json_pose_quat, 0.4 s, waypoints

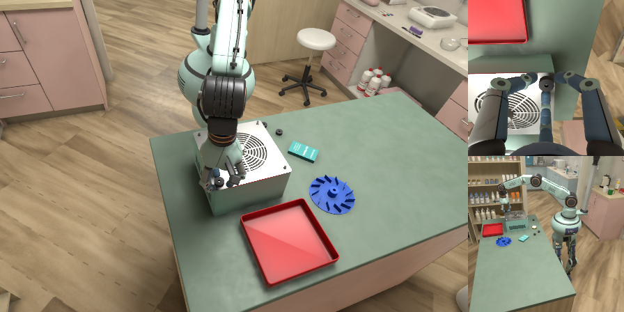R -262 -624 1004, 0 0 -100, -85 53 0, 32, tips 0 -24 147, 21 12 146, -21 12 146. Base. Camera -414 -1019 1560, 29 61 -74, 93 -35 7
{"arm": {"position": [-0.262, -0.624, 1.004], "rotation": [0.001, 0.487, -0.873, 0.000], "gripper": 0.032, "thumb": [0.000, -0.024, 0.147], "index": [0.021, 0.012, 0.146], "middle": [-0.021, 0.012, 0.146]}, "base": [0.000, 0.000, 0.000]}

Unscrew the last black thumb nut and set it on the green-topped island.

{"arm": {"rotation": [0.001, 0.021, -1.000, 0.000], "gripper": 0.023, "thumb": [0.000, -0.019, 0.147], "index": [0.017, 0.010, 0.146], "middle": [-0.017, 0.010, 0.146]}}
